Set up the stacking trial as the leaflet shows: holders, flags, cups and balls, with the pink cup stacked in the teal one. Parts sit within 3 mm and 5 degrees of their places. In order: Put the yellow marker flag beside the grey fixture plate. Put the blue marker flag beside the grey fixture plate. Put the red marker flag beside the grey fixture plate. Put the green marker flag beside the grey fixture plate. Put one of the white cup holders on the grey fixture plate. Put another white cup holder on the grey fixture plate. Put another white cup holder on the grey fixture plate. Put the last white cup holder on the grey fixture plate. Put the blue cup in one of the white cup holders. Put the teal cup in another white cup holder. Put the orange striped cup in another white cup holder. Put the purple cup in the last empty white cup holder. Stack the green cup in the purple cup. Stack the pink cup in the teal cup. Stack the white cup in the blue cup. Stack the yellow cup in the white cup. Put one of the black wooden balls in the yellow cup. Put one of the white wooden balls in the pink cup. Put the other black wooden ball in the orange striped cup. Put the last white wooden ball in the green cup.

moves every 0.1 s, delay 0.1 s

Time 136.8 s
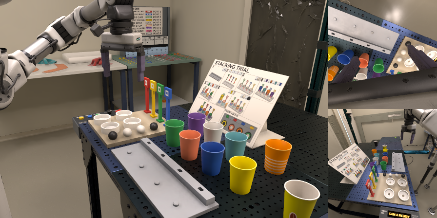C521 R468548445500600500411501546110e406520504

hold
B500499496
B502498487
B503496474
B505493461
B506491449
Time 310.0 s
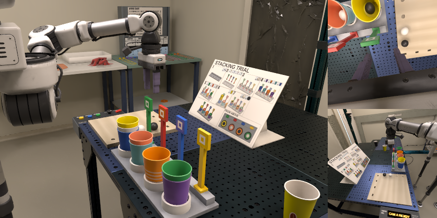C521 R488570483501600499446501584051e399528483

R502534543
R501538540501499500500
R500542536501498500500
R499545530
R499547522501499500500
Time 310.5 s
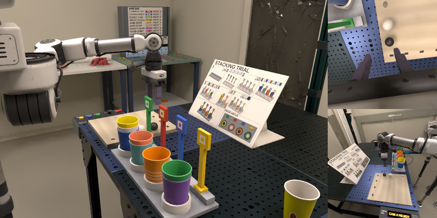C521 R488588502501600499443501582051e400537485

R500543513
R501533506
R500520502
R500509500
hold
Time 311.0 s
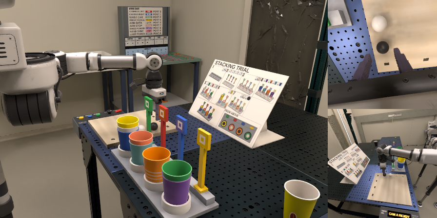C521 R488605507501600500443500582051e400547486

hold
hold
R500506501
R499513501
R500519500
R500521500
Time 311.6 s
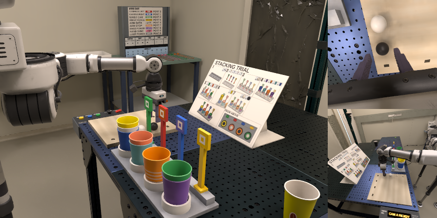C521 R488608507501600500443500582051e400548486

R500518500
R500514500
R500507500
hold
hold
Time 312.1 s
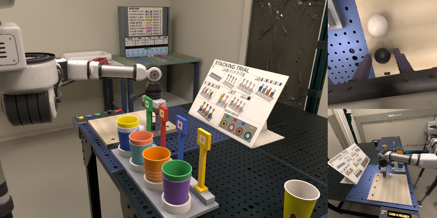C521 R488616507501600500443500582051e400552487

R500500500500500500478
hold
hold
hold
hold
hold
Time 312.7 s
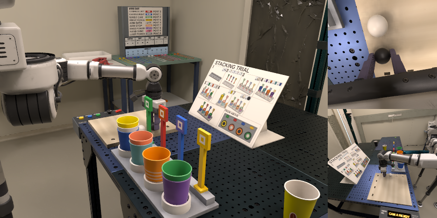C521 R488616507501600500443500582034e400552487

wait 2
R500491500
R500481499
R502468495
R505460489
R507457481
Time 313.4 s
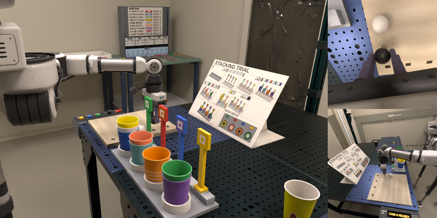C521 R489606506501600500443500582034e400548486

R509458475
R511460470
R512463466
R512466463
R510468461
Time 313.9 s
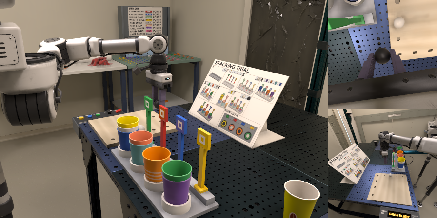C521 R495583488501600501443500582034e405534486

R508469459
R506470458
R504472457
R501474456
R498478454
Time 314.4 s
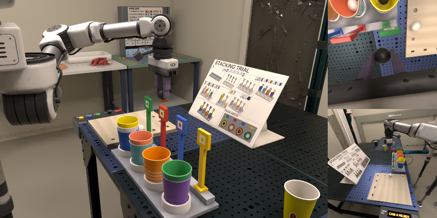C521 R497568467501600501443500582034e409526484

R496483452
R494493450
R493503450
R495513452499500501500e514490497
R496521453e522502502
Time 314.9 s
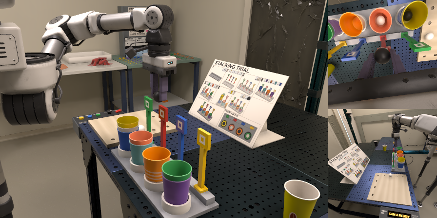C521 R494565438500600501443499582034e416517482

R498527455e529515507
R500531459e530513505
R501534464
R501534469
R501529478
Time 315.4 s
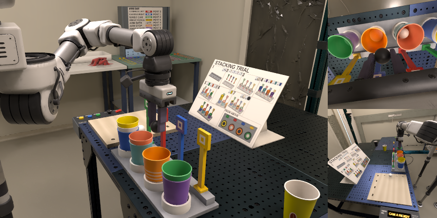C521 R493580419499600500443499582034e429521483

R500521488
R500511495
hold
hold
hold
R500508501
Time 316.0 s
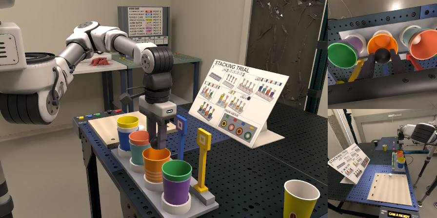C521 R494588414500600500443500582034e436523483

R499517500
R499521500
R500519500
R500516500
R500512500
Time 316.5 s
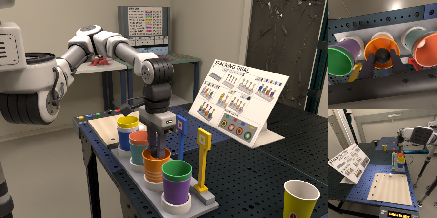C521 R493596414499600500443500582034e437526483

R500507500
hold
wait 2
R500499500500500500514
R500500500500500500505
R500500500
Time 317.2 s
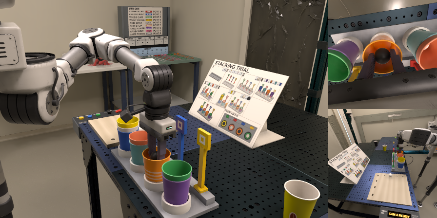C521 R493599414500600500443500582034e438528484

hold
hold
hold
hold
hold
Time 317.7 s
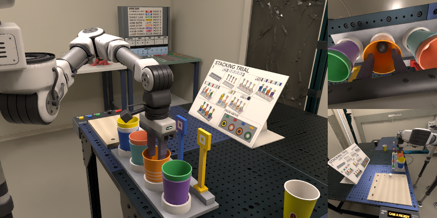C521 R493599414500600500443500582039e438528484

R500495500
R500487500
R500479501
R500473501
R496474509
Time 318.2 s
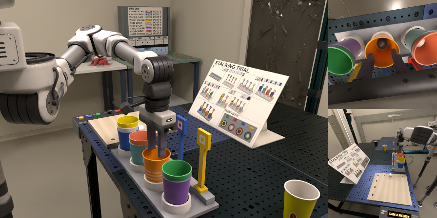C521 R493591414500600500443500582039e436524483

R490482524
R484489537
R481492543
R480494546500500500513
R480494547
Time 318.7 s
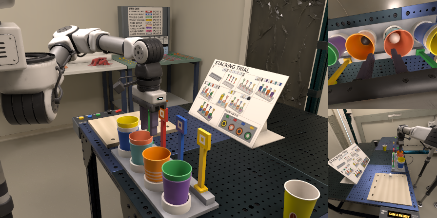C521 R486584431500600500443500582039e417526485

R479494547
R479495547e454508491
R479495548501500500500e459508489
R479495548
R480498547
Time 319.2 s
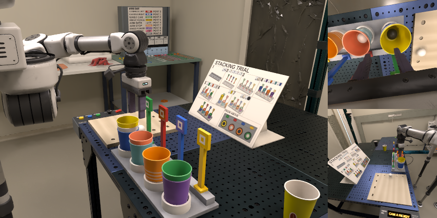C521 R475581456500600500443500582052e391533482

R482501548
R486507548
R492514547
R500523544
R507530540
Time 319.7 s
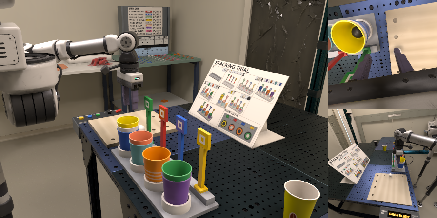C521 R468586485500600500443500582052e379542478

R512535534
R515537529
R514533523
R511525515
R507516507
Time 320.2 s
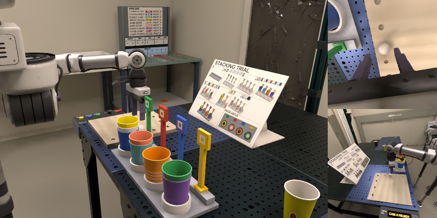C521 R474602498500600500443500582052e385549482

R504507502
hold
hold
R500500500
R500503500
R500510500
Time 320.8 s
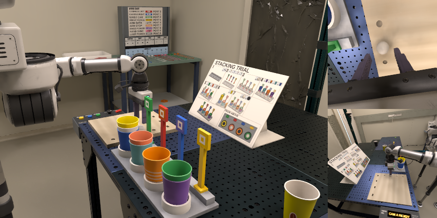C521 R475605500500600500443500582052e386551482

R500516500
R500519500
R500519500
R500516500
R500510500
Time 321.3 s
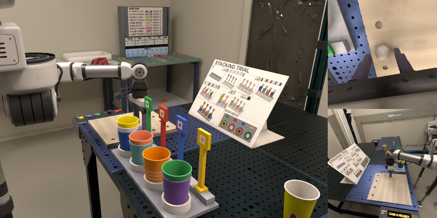C521 R475614500500600500443500582052e386556482

R500504500
hold
R500500500500500500478
hold
hold
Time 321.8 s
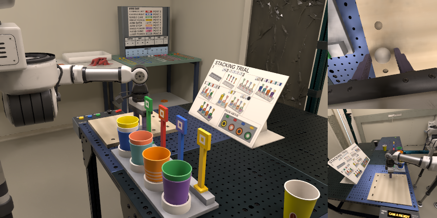C521 R475616500500600500443500582052e386556482

hold
hold
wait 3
R499490499
R497479497
R494468492
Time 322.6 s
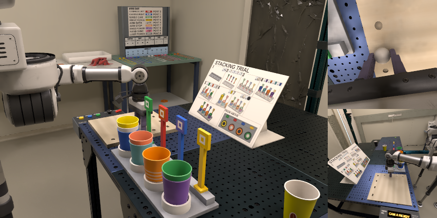C521 R475614499500600500443500582034e386555482

R491460486
R489455480
R490455477
R492458472
R495461468
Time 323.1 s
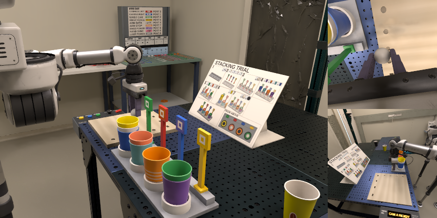C521 R470591490501600501443500582034e380542479

R500467462
R506475456499500500500
R513485453
R518493452
R522499452
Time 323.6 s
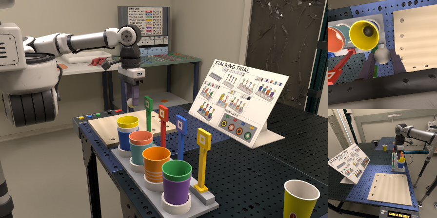C521 R472577467500600501443500582034e386533480

R524503452
R525504453
R525503454
R524499453
R523496453e549480500
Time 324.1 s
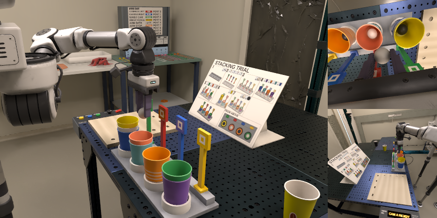C521 R484578444500600500443500582034e403528484

R524493453e550478496
R523492453e555490496
R522492453e558500496
R521494453e558498491
R520499453e560505488
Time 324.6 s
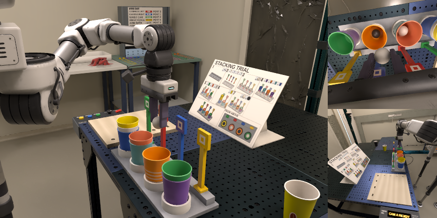C521 R496575418500600500443500582034e432520482

R519506453e558506484
R518515456
R515521462500500500500
R509522476
R504520489
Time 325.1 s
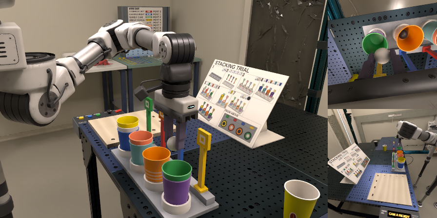C521 R505580394500600500443500582034e461521473

R501512497
hold
R500500500
hold
R500501500
R500509500
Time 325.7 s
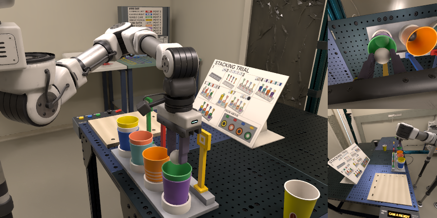C521 R506585391500600500443500582034e465523471

R500517499
R500520499
R500519500
R500516500
R500512500
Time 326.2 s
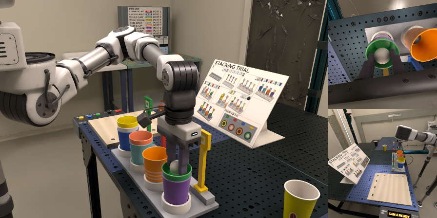C521 R506593391500600500443500582034e466526472

R500506500
hold
hold
R500500501500500500514
R500500501500500500504
hold
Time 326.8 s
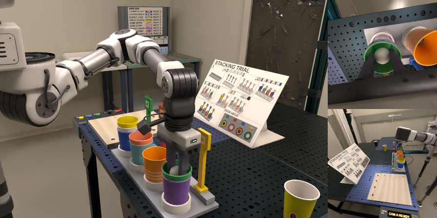C521 R506597391500600500443500582034e467528472

hold
hold
hold
hold
hold
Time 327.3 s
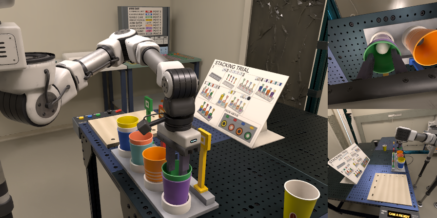C521 R506597391500600500443500582038e467528472

R500499500
R500492500
R500483500
R500477500
R500474500500500500540
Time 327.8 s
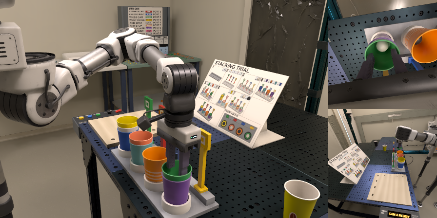C521 R506592391500600500443500582038e466525472

R500470500500500500540
R500465500500500500540
R501459499500500500540e499493498
R501456499500500500540e503500498
R500464500500500501529
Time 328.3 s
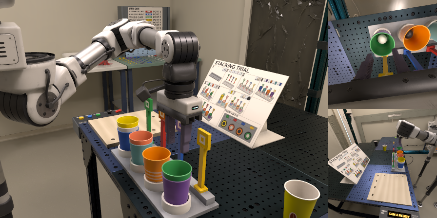C521 R506572391501600500443500582058e464520471

R500475500
R500487500
hold
hold
hold
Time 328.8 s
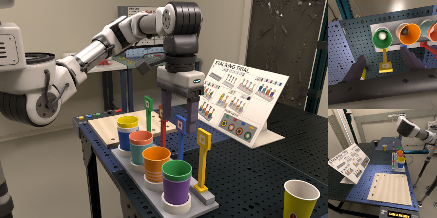C521 R506563391500600500443500582080e464518470

R500500500
hold
hold
hold
hold
